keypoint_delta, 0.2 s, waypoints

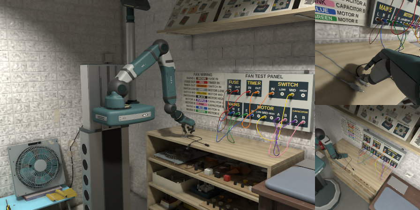R 194 419 1778, 3 87 50, 100 0 -7, 8, tips 15 30 124, 15 62 126, 6 44 74. Base. Camera 457, 0 14 99, 100 1 0

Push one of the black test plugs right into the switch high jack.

R486510502504500499492500501t500504500i501493500m500500500 B500500500
